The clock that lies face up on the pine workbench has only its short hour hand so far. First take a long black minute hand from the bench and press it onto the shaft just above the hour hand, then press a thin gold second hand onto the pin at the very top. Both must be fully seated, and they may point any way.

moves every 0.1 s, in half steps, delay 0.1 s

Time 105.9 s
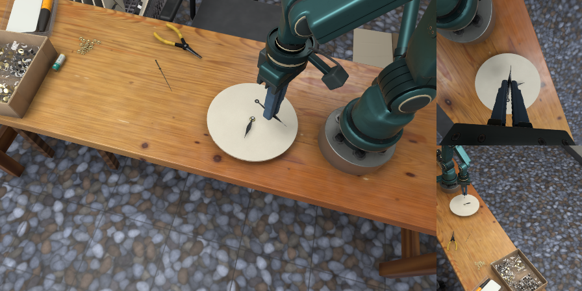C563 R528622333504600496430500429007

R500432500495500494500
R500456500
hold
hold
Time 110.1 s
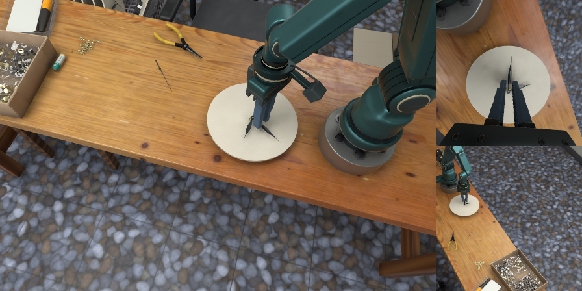C563 R525636336503600497430500429012

R485500513504500504500
hold
hold
hold
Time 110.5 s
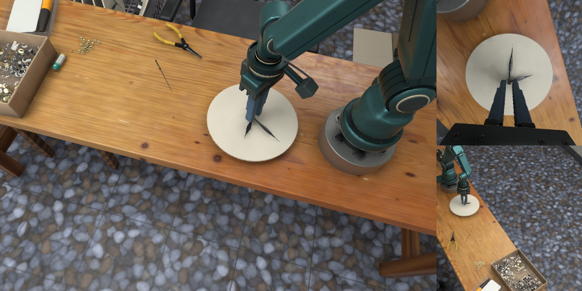C563 R522636340500600500430500429012

R500500500500500500496
hold
hold
hold
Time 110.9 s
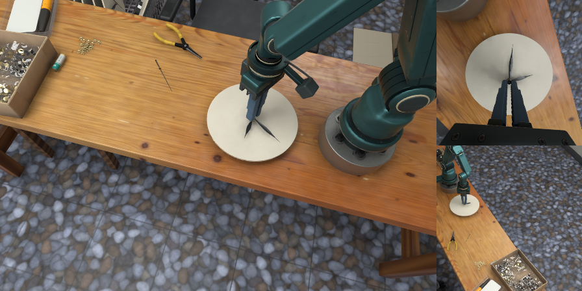C563 R522636340500600500430500429007

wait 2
R501502501
R501506501
R501508501
R500508500
hold
R500504500
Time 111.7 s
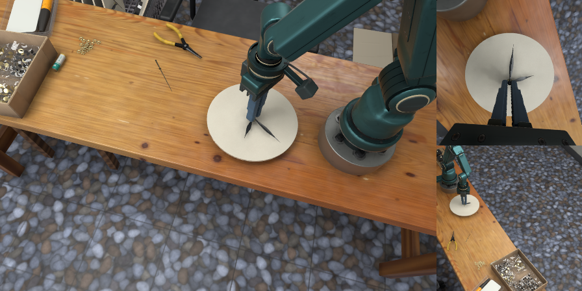C563 R522637340500600500430500429007

hold
hold
hold
R500504500
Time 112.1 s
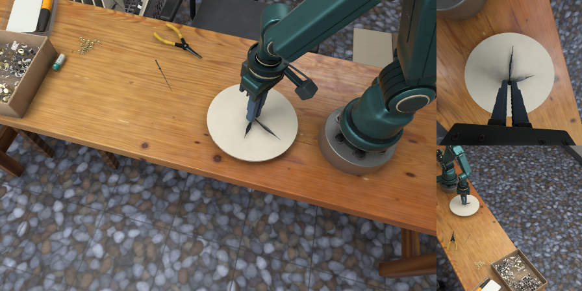C563 R522638340500600500430500429007

hold
R500506500
hold
hold
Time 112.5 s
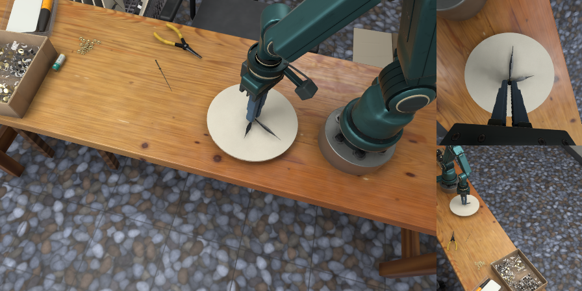C563 R522638340500600500430500429007

hold
hold
R500508500
hold
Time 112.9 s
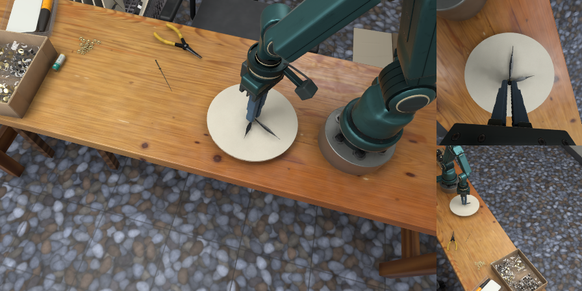C563 R522638340500600500430500429007

hold
hold
R500510500
R500512500
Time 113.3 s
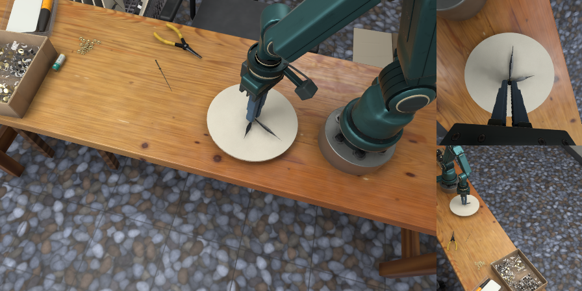C563 R522638340500600500430500429007

hold
hold
hold
R500514500
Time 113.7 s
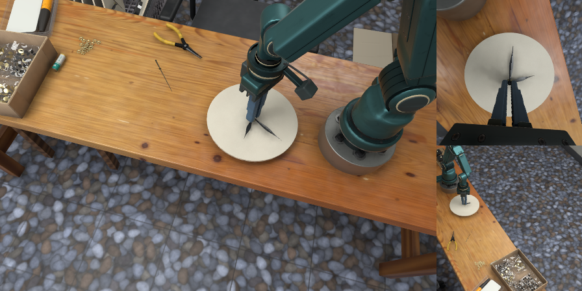C563 R522638340500600500430500429007

hold
R500516500
hold
hold
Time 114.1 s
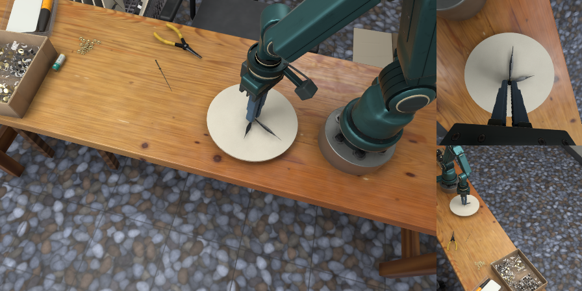C563 R522638340500600500430500429007

hold
hold
R500518500
hold
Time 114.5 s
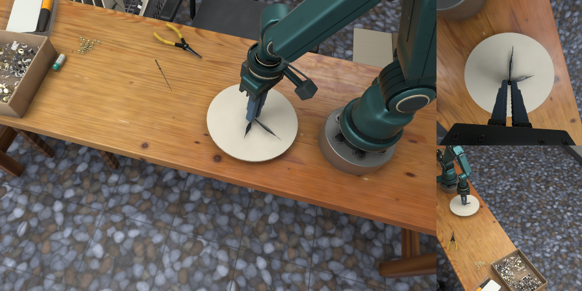C563 R522638340500600500430500429007

hold
hold
R501520499
R501522499
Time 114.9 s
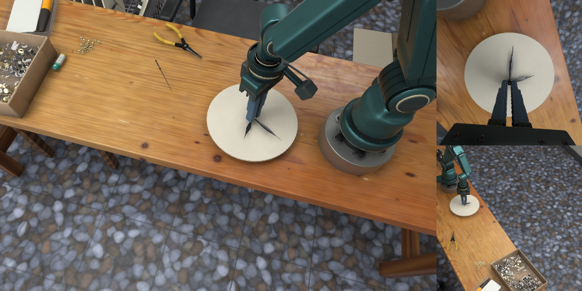C563 R522638340500600500430500429007

hold
hold
hold
R501518499
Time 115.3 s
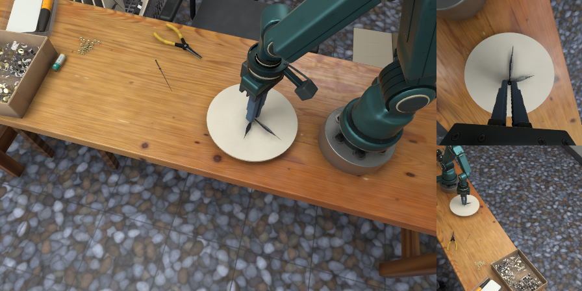C563 R522638340500600500430500429007

R500514500500502500500
R500510500500510500500
R500506500500520500500
R500506500500532500500
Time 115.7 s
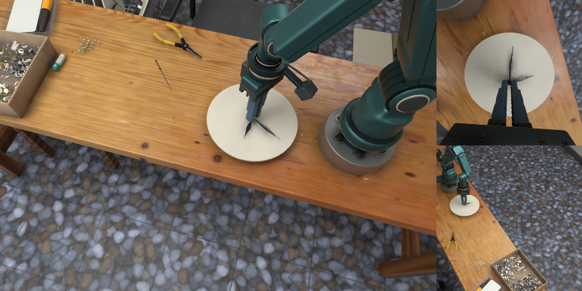C563 R522638340500600500429500430007

R500506500500542500500
R500506500500546500500
R500506500500548500500
R500506500500548500500
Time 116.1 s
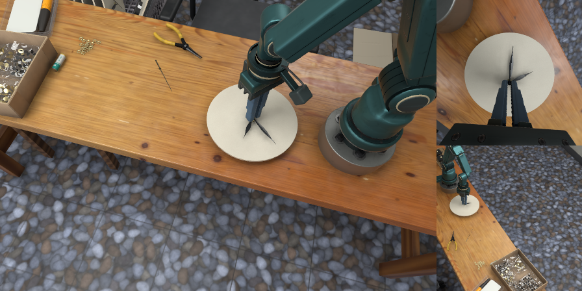C563 R522638340500600500416500446007

R500506500500546500500
R500506500500544500500
R500506500500538500500
R500506500500528500500
